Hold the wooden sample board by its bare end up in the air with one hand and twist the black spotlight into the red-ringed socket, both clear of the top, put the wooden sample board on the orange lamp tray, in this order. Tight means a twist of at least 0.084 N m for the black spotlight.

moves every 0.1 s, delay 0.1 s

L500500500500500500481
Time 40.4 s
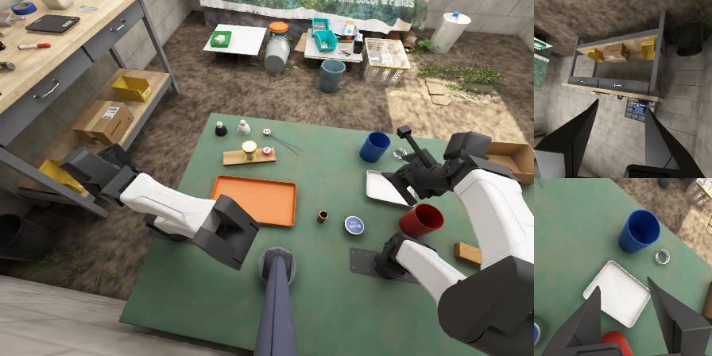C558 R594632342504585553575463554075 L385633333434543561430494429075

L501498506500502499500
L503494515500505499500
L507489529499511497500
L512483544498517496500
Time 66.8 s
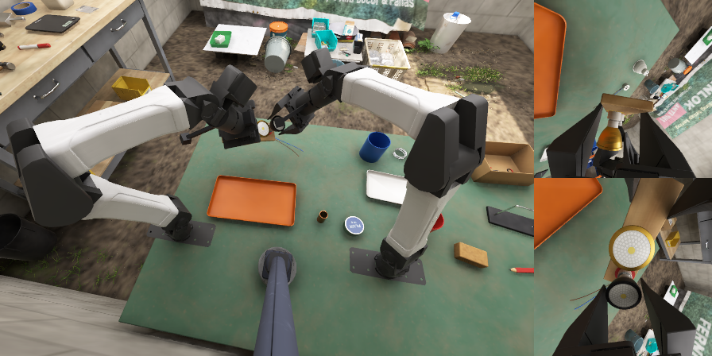C558 R505619372444576533440435547058 L477617363525578557485445582059

hold
R504493499500500502500
R509495494502496498500
R516491489502494497519
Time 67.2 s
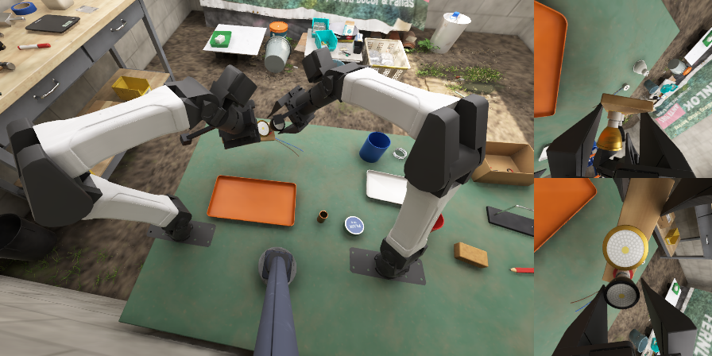C558 R505618372443575533442435549056 L477617363525578557484445582059

R522482485502495498500
R531476483503497498500 L508490504503500494500
R541477480504497497500 L506493499502503494500
R549485478506495493500 L504497492499506492500
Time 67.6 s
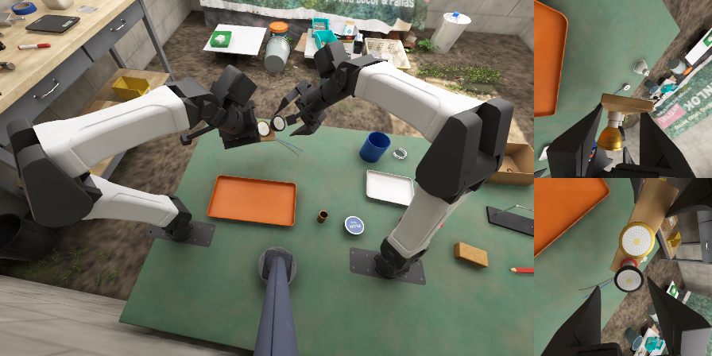C558 R514613368445577533437436543075 L477617363526578557484446582059

R555495478509493489500 L504502483496509489500
R558501477511492486500 L504505477493511486500
R559504477512491485500 L505507474492512486500
R558503478512491485500 L505507474491512486500
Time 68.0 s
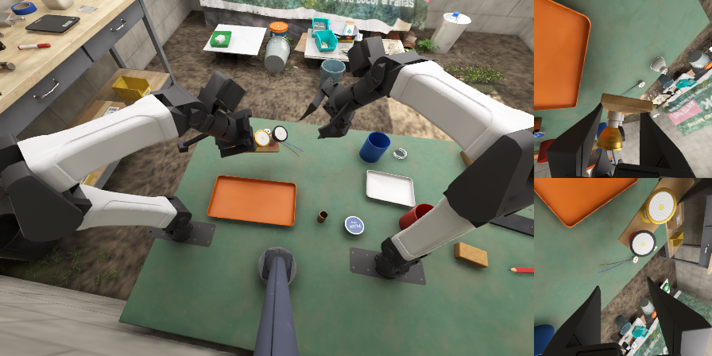C558 R533611360453580538425441530075 L478621355540580545489456589059

R557503479512491485500 L505508474491512486500
R556502478512490486500 L505508474490512486500
R554502478511490487500 L506509473490512486500
R547502480510491489500 L507509472490513485500
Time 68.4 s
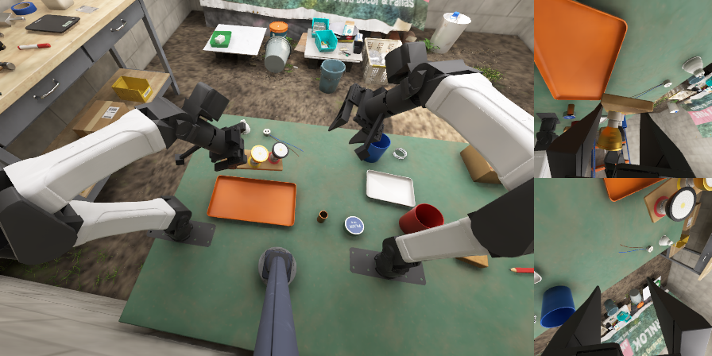C558 R554612354462581545413453511075 L478626344556579525497472596059

R536502483507493491500 L507510471490513485500
R522502488504495494500 L506511471490513486500
R510501492 L506512471490512486500
L506514476492511487500
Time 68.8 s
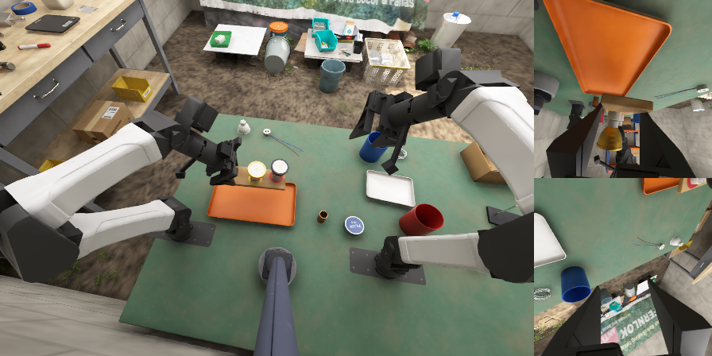C558 R566612350468580550407462501075 L479632333569572504508487599059

L507517485496508489500
L508517494499505492500
L508515499500503494500
L508509501500503495500
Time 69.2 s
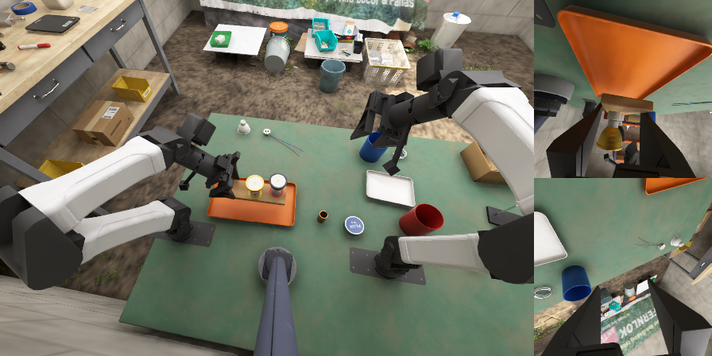C558 R566612350468580550407462500075 L479641327574567494514493599059

hold
hold
L507495502
hold
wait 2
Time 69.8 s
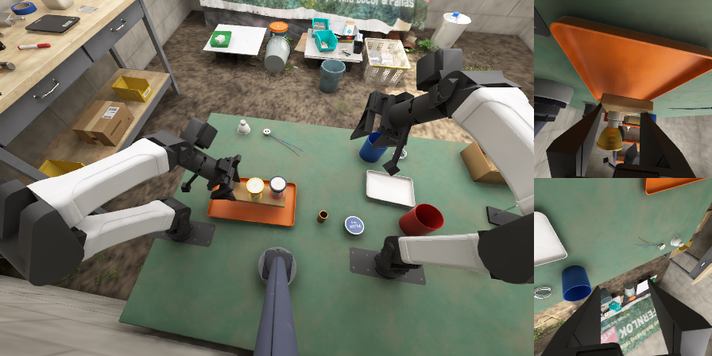C558 R566612350468580550407462500075 L479643327573568493514495599059

L507499501502501495500
L506505501503500496500
L506511501
L506514501
L506514501501501496500
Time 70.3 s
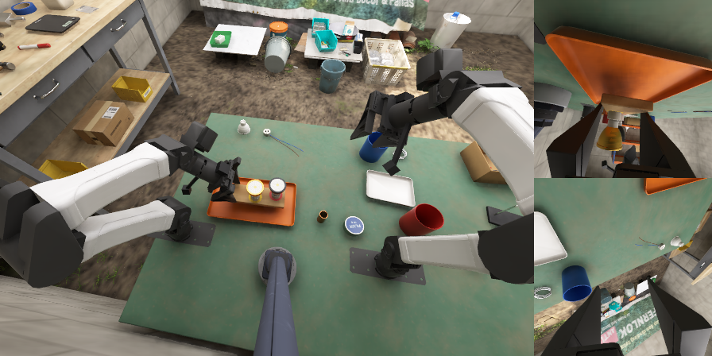C558 R566612350468580550407462500075 L478647327573568494513494599059

L506513501
L506511501500501497500
L506508502
L505507502
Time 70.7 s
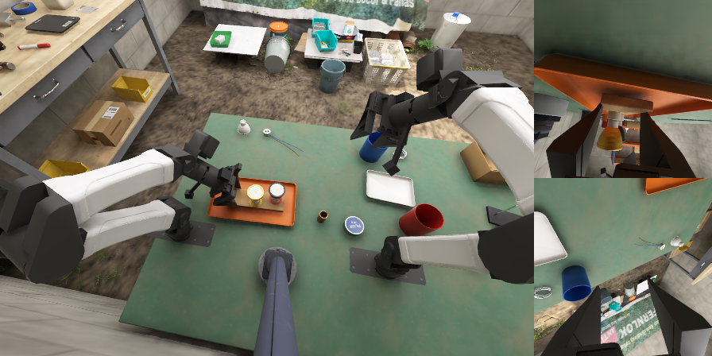C558 R566612350468580550407462500075 L479653326574568494513494599059

L502507500
L500506499
L499505499
hold
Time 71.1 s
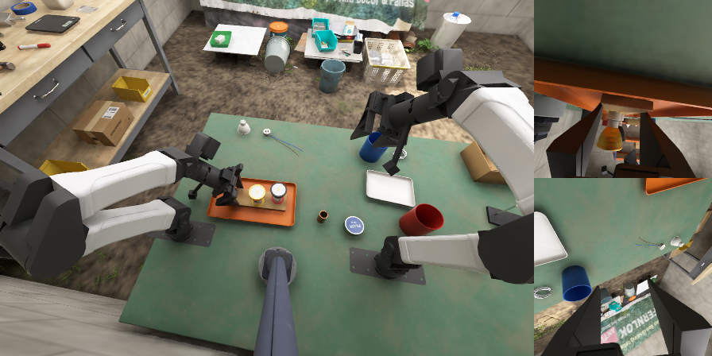C558 R566612350468580550407462500075 L480654327576565494514493599059

hold
L498505499499500501516
hold
hold
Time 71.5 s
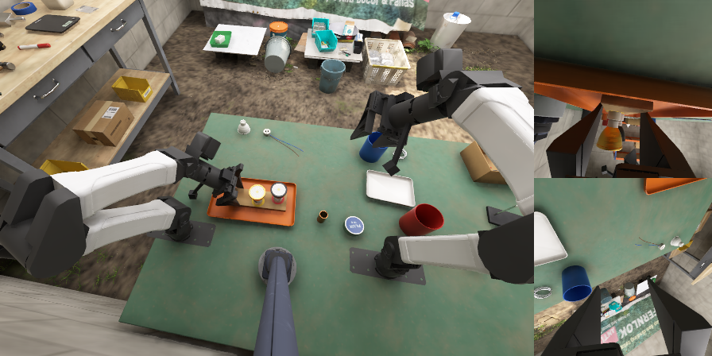C558 R566612350468580550407462500075 L480654327576565494514493599068

hold
L498503499
L498495501501499501500
L499484502502499500500
L499468503
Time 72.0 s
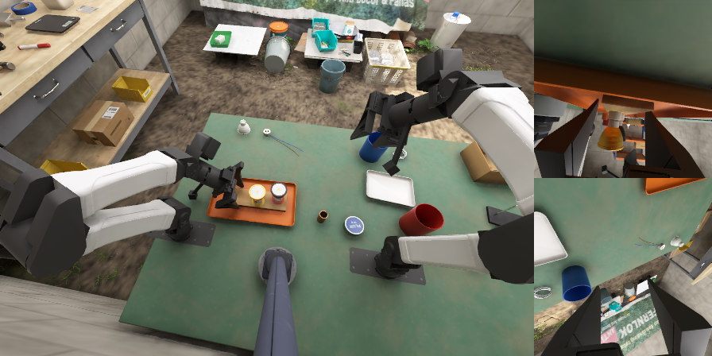C558 R566612350468580550407462500075 L480654327576565493514494599075

L499456505502500499500
R501501496500499501500 L497449506
L496450507499500500500
L496456507
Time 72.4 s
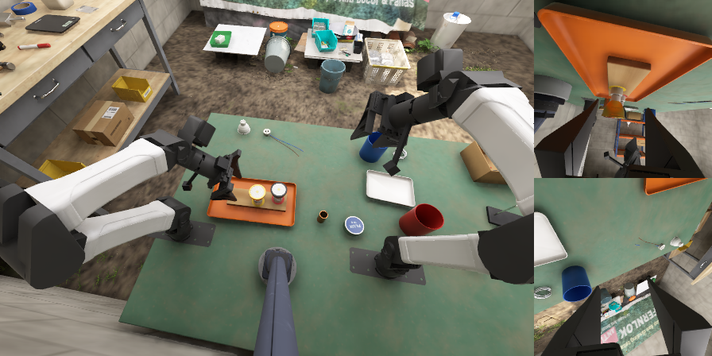C558 R566613349467580550407462500075 L479639328576565495514492599075

L497466505
L498480502
hold
hold
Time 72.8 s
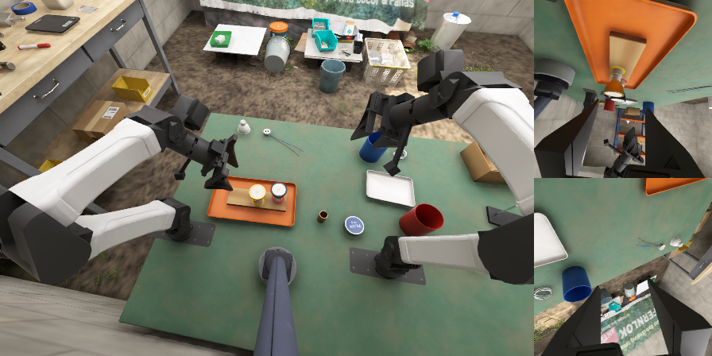C558 R566613349467580550407462500075 L478629330575565494514493599075

L501496501
hold
hold
hold
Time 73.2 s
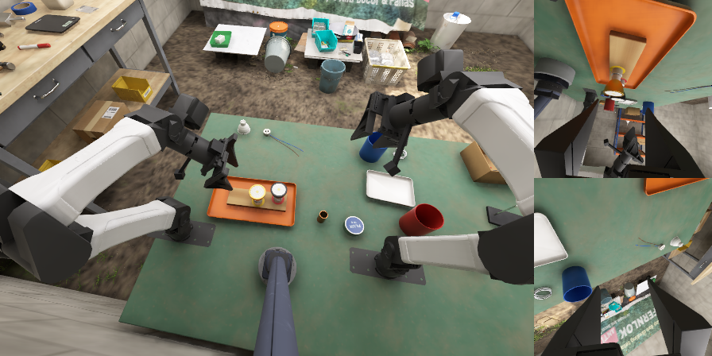C558 R566613349467580550407462500075 L478628330575565494514493599075

hold
hold
R500500497
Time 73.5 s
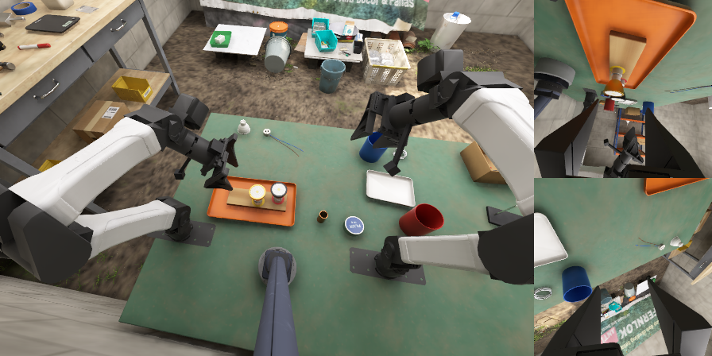C558 R566613349467580550407462500075 L478628330575565494514493599075

done
